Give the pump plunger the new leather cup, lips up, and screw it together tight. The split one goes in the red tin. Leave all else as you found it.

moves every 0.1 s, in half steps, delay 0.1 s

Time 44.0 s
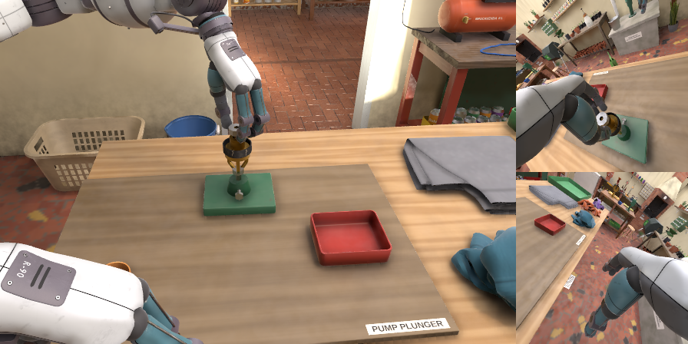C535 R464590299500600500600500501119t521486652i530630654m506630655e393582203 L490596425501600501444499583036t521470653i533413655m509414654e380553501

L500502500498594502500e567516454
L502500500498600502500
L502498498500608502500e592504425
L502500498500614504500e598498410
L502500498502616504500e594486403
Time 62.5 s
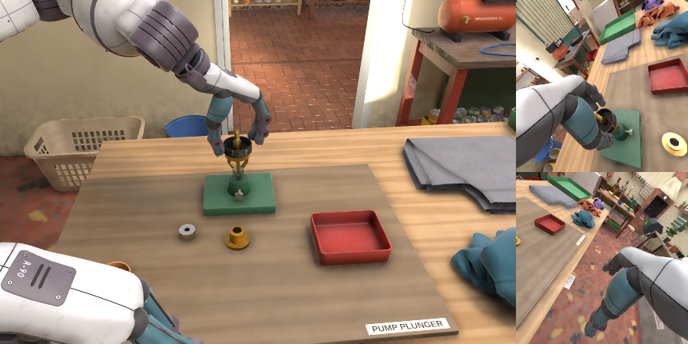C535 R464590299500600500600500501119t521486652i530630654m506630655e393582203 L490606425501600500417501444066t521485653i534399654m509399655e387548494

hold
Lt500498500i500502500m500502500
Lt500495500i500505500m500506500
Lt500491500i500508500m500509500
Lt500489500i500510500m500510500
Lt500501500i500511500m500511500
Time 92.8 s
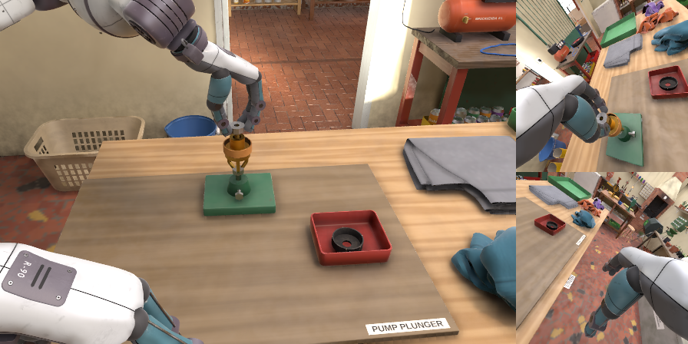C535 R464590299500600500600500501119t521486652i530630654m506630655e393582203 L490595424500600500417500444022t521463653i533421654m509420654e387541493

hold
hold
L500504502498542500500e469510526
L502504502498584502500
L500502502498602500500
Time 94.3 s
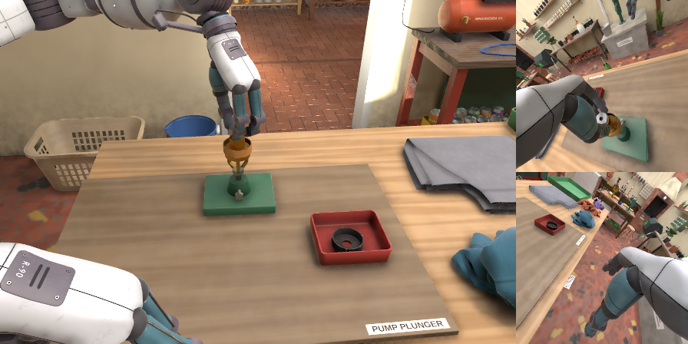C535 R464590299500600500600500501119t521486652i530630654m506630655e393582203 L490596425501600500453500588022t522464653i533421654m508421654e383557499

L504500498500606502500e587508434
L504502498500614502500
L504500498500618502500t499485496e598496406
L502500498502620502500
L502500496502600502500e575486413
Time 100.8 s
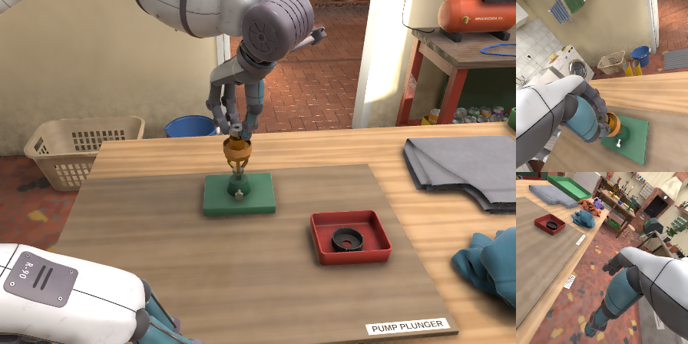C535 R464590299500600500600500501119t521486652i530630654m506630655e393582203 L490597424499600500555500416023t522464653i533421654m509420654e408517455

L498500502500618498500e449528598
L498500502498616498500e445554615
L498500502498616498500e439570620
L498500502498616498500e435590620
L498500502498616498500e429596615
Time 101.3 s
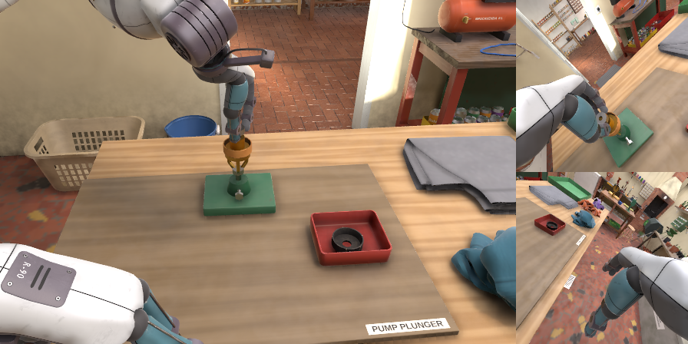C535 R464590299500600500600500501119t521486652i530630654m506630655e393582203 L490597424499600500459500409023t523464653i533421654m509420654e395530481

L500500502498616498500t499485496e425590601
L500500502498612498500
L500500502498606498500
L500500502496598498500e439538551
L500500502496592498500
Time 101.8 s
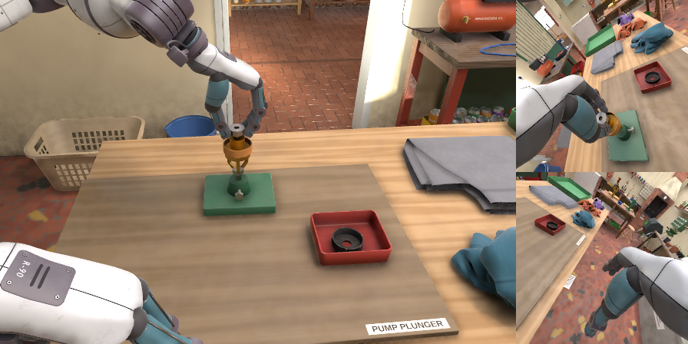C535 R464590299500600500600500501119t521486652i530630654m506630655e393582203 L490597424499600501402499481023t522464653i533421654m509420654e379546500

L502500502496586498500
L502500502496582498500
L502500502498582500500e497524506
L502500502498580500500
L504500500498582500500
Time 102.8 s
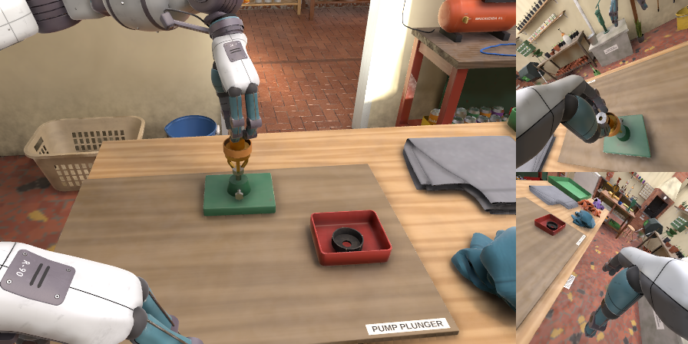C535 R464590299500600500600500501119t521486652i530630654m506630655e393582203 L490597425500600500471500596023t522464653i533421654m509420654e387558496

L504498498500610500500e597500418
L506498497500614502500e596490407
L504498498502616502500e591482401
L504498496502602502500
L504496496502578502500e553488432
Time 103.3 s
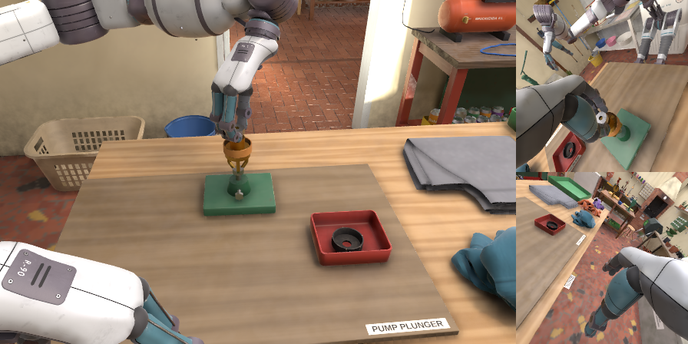C535 R464590299500600500600500501119t521486652i530630654m506630655e393582203 L490597425501600499562500579023t521464653i533421654m509420654e408557476

L502498496502562502500e536468446
Re498498498 L502498496502558500500e524430449
L502498496502560500500e518402442
L502498496502562500500e513392434
L502498496502562500500e508400433
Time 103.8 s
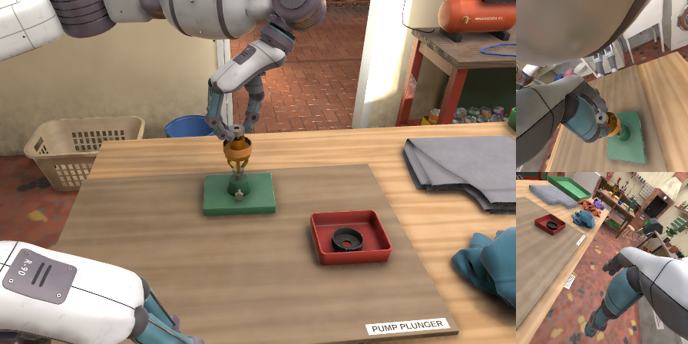C535 R464590299500600500600500501119t521486652i530630654m506630655e393582203 L490598425500600499594500535023t521464653i533421654m509420654e414540463

L500496498502562500500t499489497i499505499m500505498e505416439
L500498498502552500500t500496499i500502499m500502499e505444453
L500498498502538500500t500501500i500499500m500499500e501464470
L500498498502520500500
Lt499501500i500499500m500499500
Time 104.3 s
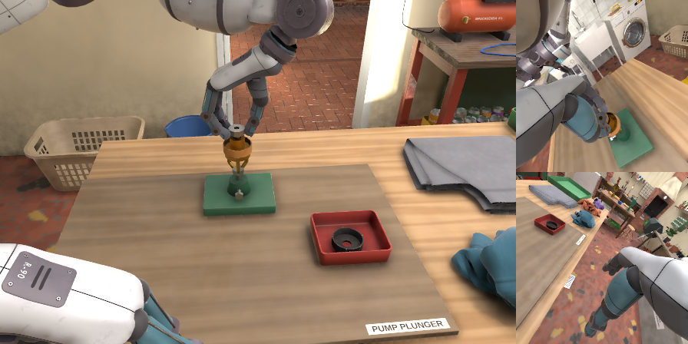C535 R464590299500600500600500501119t521486652i530630654m506630655e393582203 L490597425500600500600500493026t522465653i534420654m509418654e414527453

L500498500500502500500i500499500m500499500
Lt499502500i500497500m500497500
Lt500504500i500496500m500496500
Li500497500m500497500
hold
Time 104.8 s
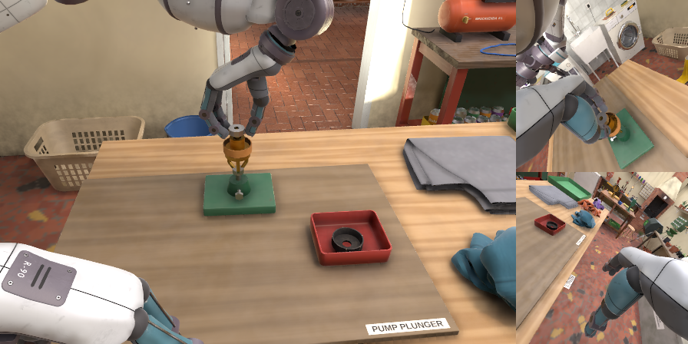C535 R464590299500600500600500501119t521486652i530630654m506630655e393582203 L490597425500600500600500491033t521469653i534416654m509415655e414527453

L500500500500476500500i500499500
L500502500500434500500
L500502502500400500500e482534556
L498502504500388500500e469544582
L498502504498388500500e453552600
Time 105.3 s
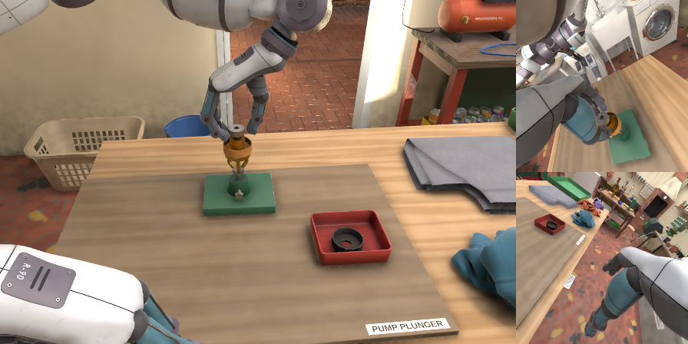C535 R464590299500600500600500501119t521486652i530630654m506630655e393582203 L490597424500600501593499538035t521470653i534414654m509414655e411533462

L498500502496386500500e440564613
L498500500496384498500
L498498500498384498500
L498498500498384498500
L498498500496386498500e401488582
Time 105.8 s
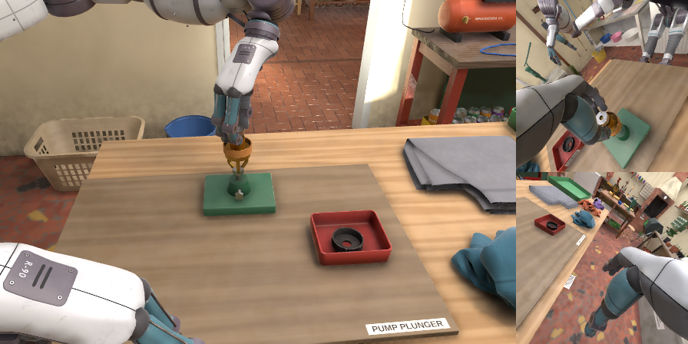C535 R464590299500600500600500501119t521486652i530630654m506630655e393582203 L490597425499600502519498598035t521470653i534414654m509414655e393541487

L498498500496392496500
L498498498498404496500e419468548
L498500498498412498500
L500500498498420498500e445452516
L500500500500426498500
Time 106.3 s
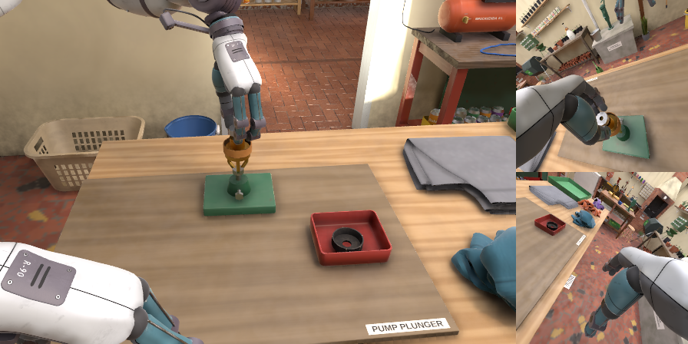C535 R464590299500600500600500501119t521486652i530630654m506630655e393582203 L490597425499600500438499579035t521470653i534414654m509414655e376532497

L500500500500432498500e468468506
L498500500500434498500e481492508
L500502500500434498500e489506509
L500500500502432498500e500510504
L500502500502432498500e512520501
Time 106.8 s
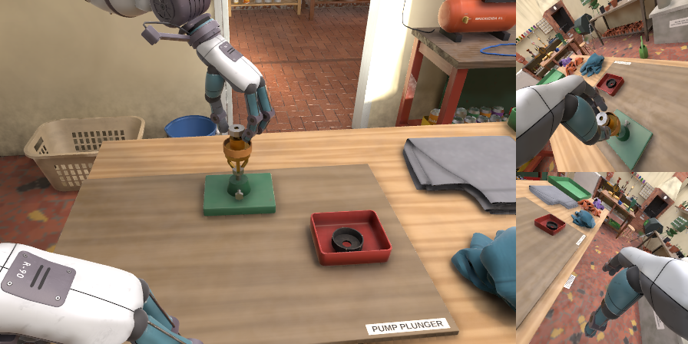C535 R464590299500600500600500501119t521486652i530630654m506630655e393582203 L490597425499600499405500531035t521470653i534414654m509414655e372529498

L502500498502426498500e528528495
L502500500502414500500e547538487
L502500500502404500500e566544474
L502500500502394500500e584552460
L500502498504388502500
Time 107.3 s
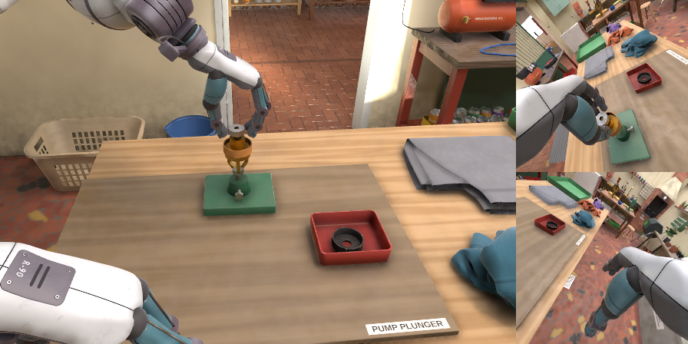C535 R464590299500600500600500501119t521486652i530630654m506630655e393582203 L490597425500600498408500460035t521470653i534414654m509414655e383539494

L500502498504384502500
L502500498504384502500e586466408
L502498498504384502500e580470406
L500498500504384504500e569456402
L500500500502384504500e559450401
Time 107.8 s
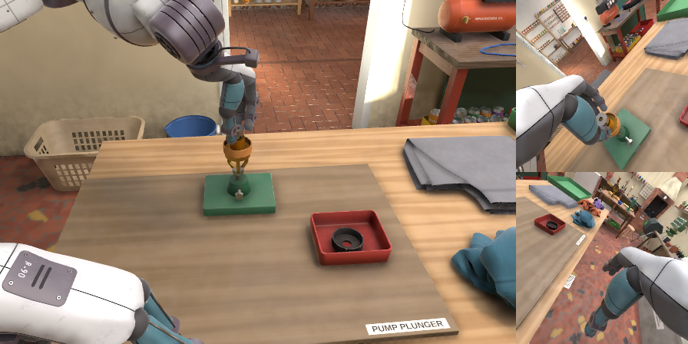C535 R464590299500600500600500501119t521486652i530630654m506630655e393582203 L490597424501600498484498401035t521470653i534414654m509414655e403534474

L500498500502384504500e549450404
L500496500502384502500e542456409
L500498500502394502500t500498500i500502500m500503500e531462422
L500496500502424502500t500494500i500505500m500506500e519468441
L500498500500456502500t500491500i500508500m500509500e509466455
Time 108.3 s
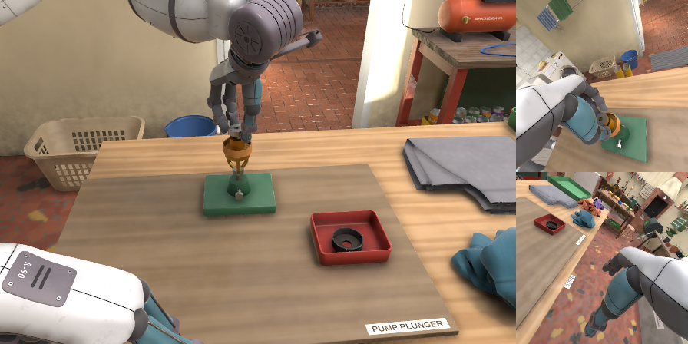C535 R464590299500600500600500501119t521486652i530630654m506630655e393582203 L490597425501600500571499430033t521469653i534415654m509415655e412524455

L500498500500482502500t500489500i500510500m500505500
Lt500501500i500505500m500500499
Lt501497499i499500500m500503499
Lt501490497i499502499m500506498
Lt502485496i499504498m500508498
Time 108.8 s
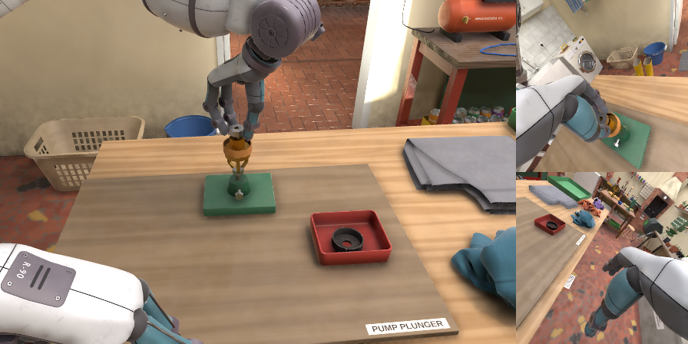C535 R464590299500600500600500501119t521486652i530630654m506630655e393582203 L490597425500600500580500439025t521466654i534422655m509420655e412521451

L500500500500532500500e492486503
L500500500500574500500i499505499
L498500500500606500500t501486497i499505499m499508498
L498500502500614500500t500485496i499507498m499509497e454496572
L498502502498616500500t500483496e449524596
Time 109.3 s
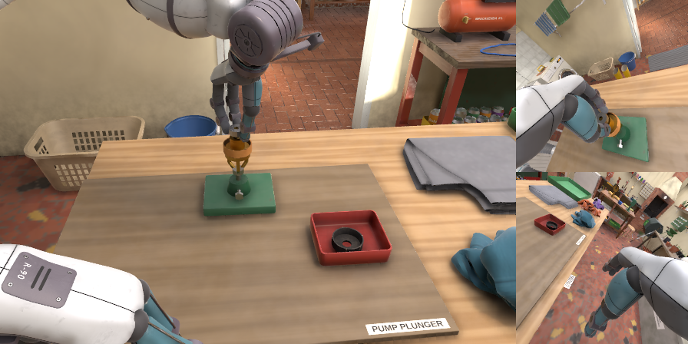C535 R464590299500600500600500501119t521486652i530630654m506630655e393582203 L490597424499600500538500408023t523465653i534422655m509421655e406517459

L498502502498614498500t499482495i499507498e446554613
L498502502498614498500e439570620
L500502500498616498500e437586618
L500502500498616498500e430592613
L500502502498614498500e423592605
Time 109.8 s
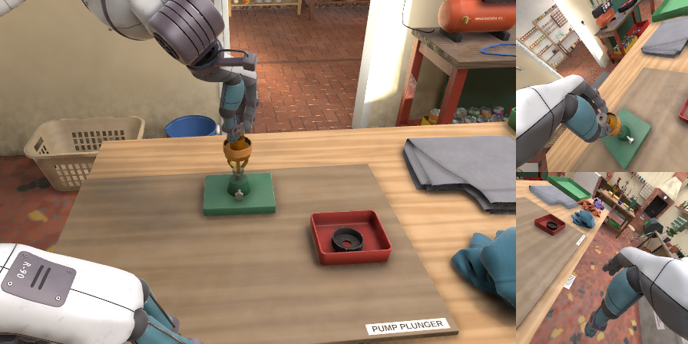C535 R464590299500600500600500501119t521486652i530630654m506630655e393582203 L490597424499600501442500418022t522464653i534422654m508421655e392534486

L500502504496610498500
L500502502496606498500
L500502502496598498500e438542553
L500502502496590498500t498483495
L502502502496586500500
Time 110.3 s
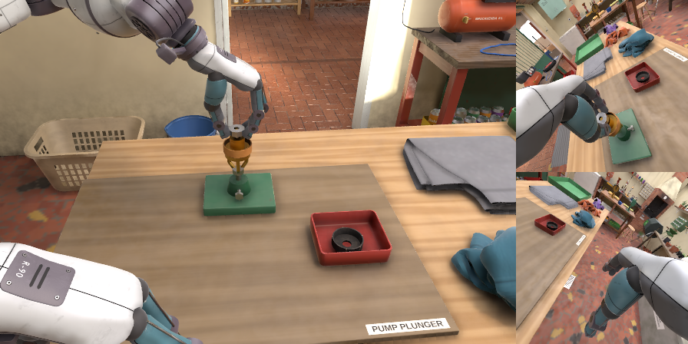C535 R464590299500600500600500501119t521486652i530630654m506630655e393582203 L490597424500600501400500496022t522464653i534422654m508421655e377548501

L502502502496582500500e482526516
L502502502496580500500
L502502502496580500500
L502502502496580502500e521522492
L504502502498580502500
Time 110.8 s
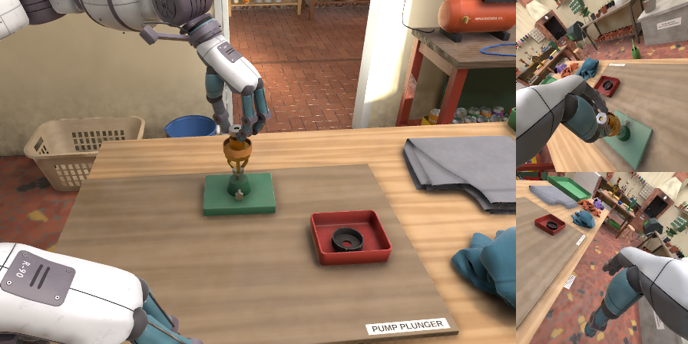C535 R464590299500600500600500501119t521486652i530630654m506630655e393582203 L490597424501600501422500562022t522465653i534423654m508421655e376554503

L504500502498582502500
L504502500498590502500e562518465
L504500500498596502500
L504500500498602502500e585510436
L504500500500610504500
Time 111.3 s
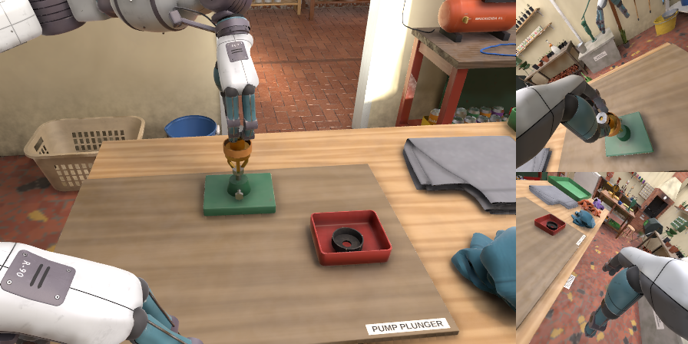C535 R464590299500600500600500501119t521486652i530630654m506630655e393582203 L490597425502600500487500599022t522464653i534422655m508422655e391558493

L504500500500614504500t497483496e598488406
L504500498502616504500
L502498498502602502500e573482413
L502500498502580502500
L502500498502562502500e536474448
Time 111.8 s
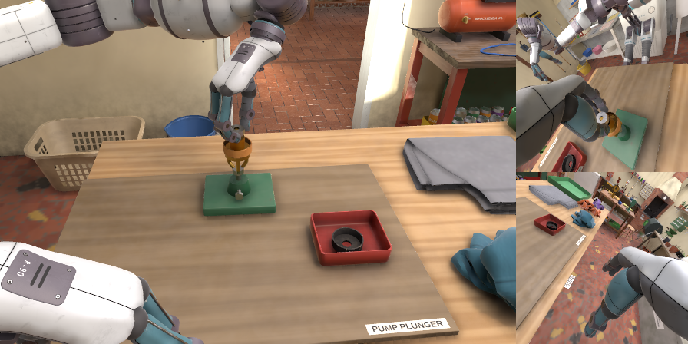C535 R464590299500600500600500501119t521486652i530630654m506630655e393582203 L490598425501600499571500570022t520463653i534421655m508421655e410556474

Re500500502 L502500498502556502500e526438447
L500500498504558502500e516404444
L500500498504560502500e515392434
L500500498502562502500e508400433
L500500500502562502500t500487496i499507498m500507497e507414435
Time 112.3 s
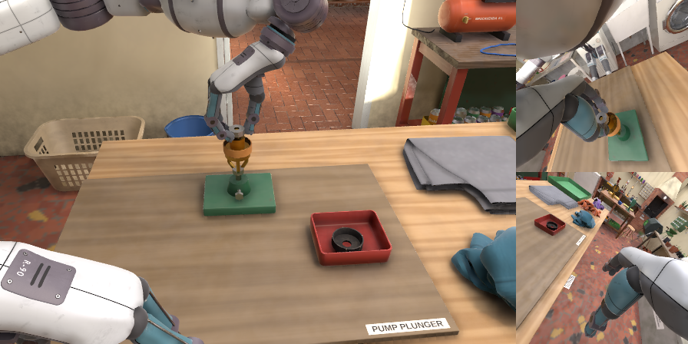C535 R464590299500600500600500501119t521486652i530630654m506630655e393582203 L490598425501600499597500525022t519463653i534422655m508421655e414536460

L500500500502552500500t500495499i500503499m500503499e505442453
L500500500502538500500t500501500i500499500m500499500e505466469
L500500502500520500500
Li500499500m500499500
Lt499500500i500499500m500499500
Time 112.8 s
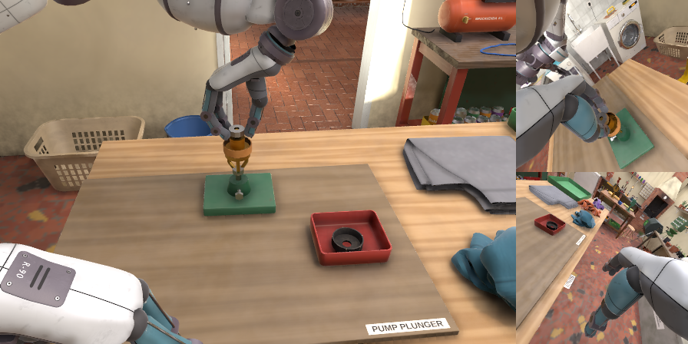C535 R464590299500600500600500501119t521486652i530630654m506630655e393582203 L490597425500600499600500491025t519466654i534420655m508419655e414528454

Lt500502500i500497500m500497500
Lt501506500i500494500m500493500
Lt502507499
Lt502503500m501497500
Lm501500499
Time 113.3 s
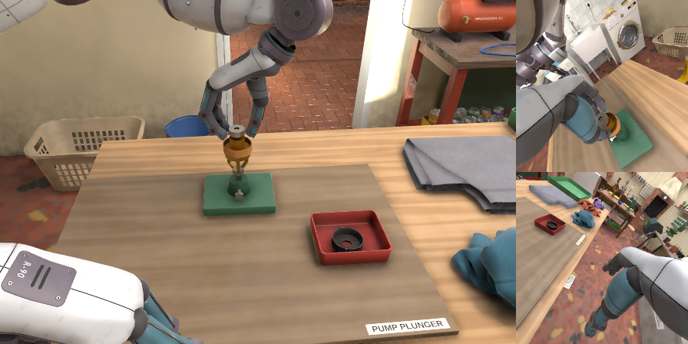C535 R464590299500600500600500501119t521486652i530630654m506630655e393582203 L490598425500600499600500492037t520471653i534415655m508413655e414528453

L500500498500480500500
L500500498500440500500
L500500502500404500500
L500502504500390500500e468540576
L500502502498388500500e455554598
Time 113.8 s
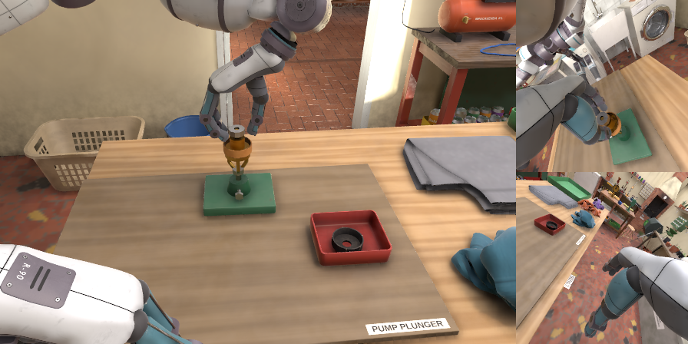C535 R464590299500600500600500501119t521486652i530630654m506630655e393582203 L490597424501600501593499536037t521471654i534414655m509413654e411532462

L498502500496386500500e444568613
L498498502496384500500
L498498502496384498500
L498496500498384498500
L496498500498386498500e401488584
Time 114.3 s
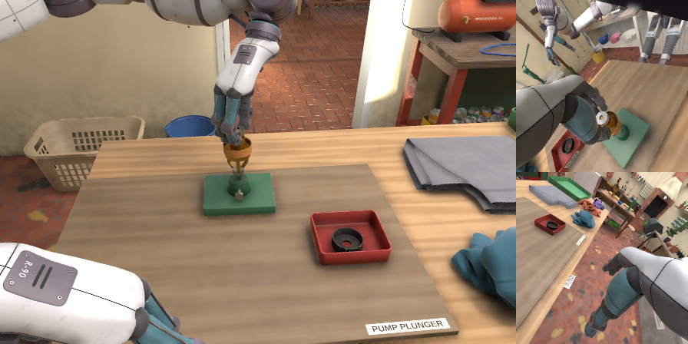C535 R464590299500600500600500501119t521486652i530630654m506630655e393582203 L490598425500600501521499598037t521471654i534414655m509413654e394541487

L498498500498392498500
L498498500496402496500e419470550
L500500498498412496500
L498500498498418496500
L498500498500426496500
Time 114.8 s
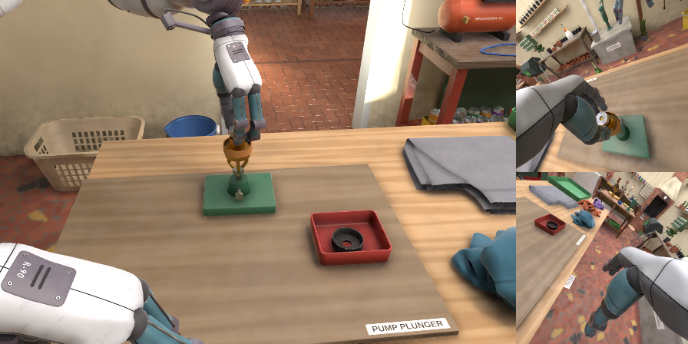C535 R464590299500600500600500501119t521486652i530630654m506630655e393582203 L490598425499600501440499580037t521471654i534414655m509413654e376533497

L498500500500432498500t500499500e468466506
L500500500500434498500e480482504
L500500500500434498500e491504507
L500502500502432498500e501516506
L500500500502432498500e512520501
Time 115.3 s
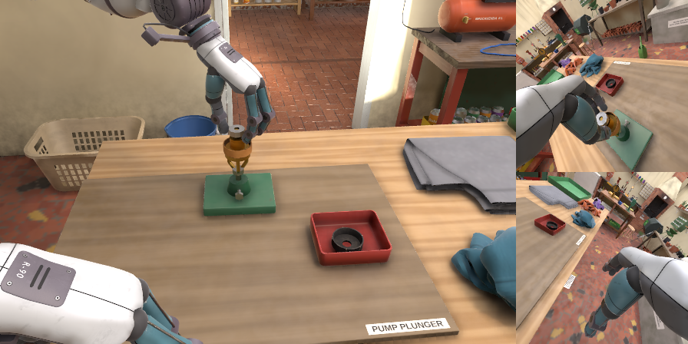C535 R464590299500600500600500501119t521486652i530630654m506630655e393582203 L490598424499600499405500532036t521470654i534414655m509413654e372530498

L502500500502426500500e526524495
L502500500502416500500e543532487
L502500500502406500500e562544477
L502500500502396500500e578536459
L502500500502388500500
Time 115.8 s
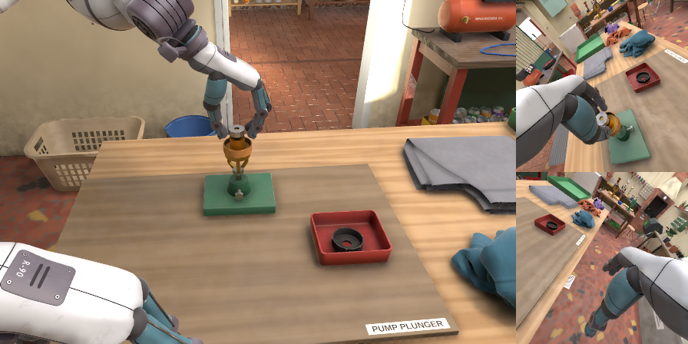C535 R464590299500600500600500501119t521486652i530630654m506630655e393582203 L490597425500600498407499462036t521470654i534414655m509413654e383538494

L500498498504384500500
L500498498504384502500e586464408
L500500498504384504500e581464402
L502500500504384504500e576476405
L500502500502384504500e566474406
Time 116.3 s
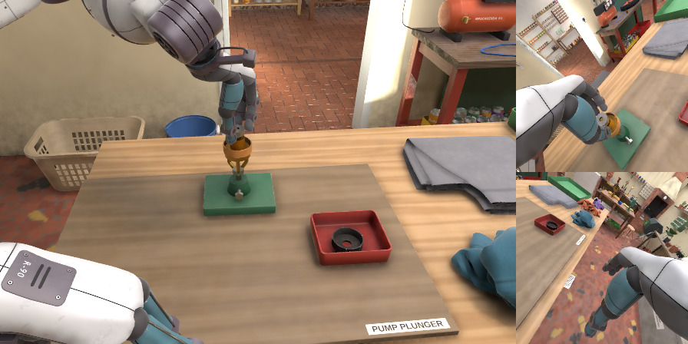C535 R464590299500600500600500501119t521486652i530630654m506630655e393582203 L490597425501600498482498402036t521470654i534414655m509413654e402533474

L500500500502384504500e553458403
L500496500502384504500e542456409
L500496498502392502500t500496500i499502500m500502501e533466422
L500496498502420502500t500493500i499506500m500505501e519470441
L500500500500454502500t500490500i500509500m500508500e509464453
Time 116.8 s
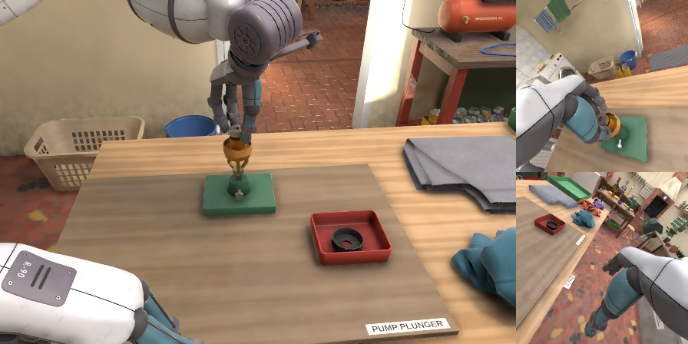C535 R464590299500600500600500501119t521486652i530630654m506630655e393582203 L490598424501600500571499429033t521468654i534415655m509414655e412524455

L500498502500480502500t500494500i500511500m500510500
Lt501500500i500506500m500503500e500484484
Lt502493498i499501499m500502498
Lt502485496i499502498m499504497
Lt503479494i499506497m499507496
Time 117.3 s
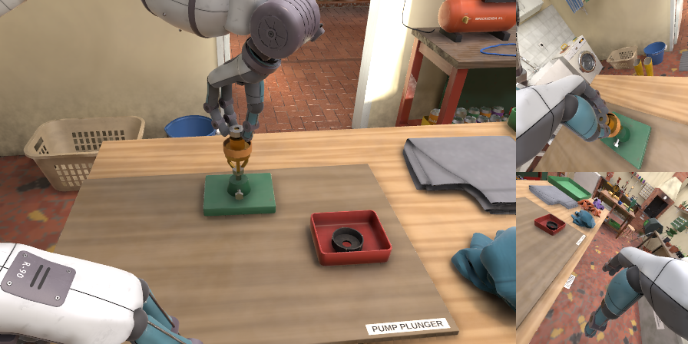C535 R464590299500600500600500501119t521486652i530630654m506630655e393582203 L490598425500600500580500439024t521465654i534422655m509420655e412520451

L500498500500528500500
L498498502500570500500i499508498e476478521
L498498502500602500500t502482495
L498498502500614500500e456498571
L498500502500616500500m500507498e451528598
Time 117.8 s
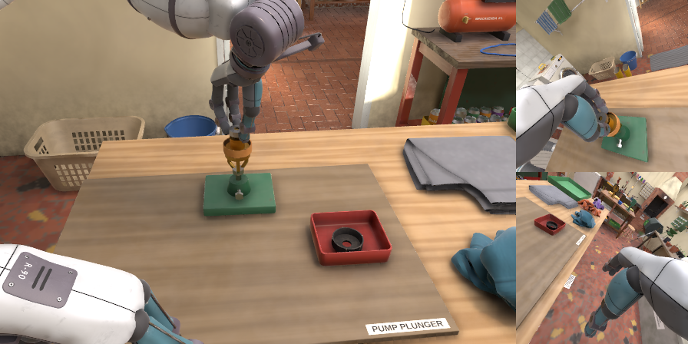C535 R464590299500600500600500501119t521486652i530630654m506630655e393582203 L490598424500600500541500409022t521463653i534422655m509420654e406517458

L498500504498616498500e447554615
L498500502498616498500e439564618
L498500502498616498500e435580618
L500500502498616498500e430590613
L500500504498616498500e424596607
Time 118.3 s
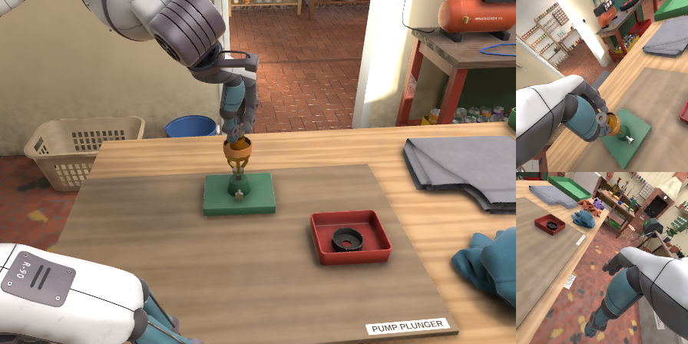C535 R464590299500600500600500501119t521486652i530630654m506630655e393582203 L490598424499600500444500417022t522464653i534422655m509420654e392534485

L500500504498612498500
L500500504498606498500
L502500502496600498500e436536554
L502500502496592498500
L502500502496586498500t500482495
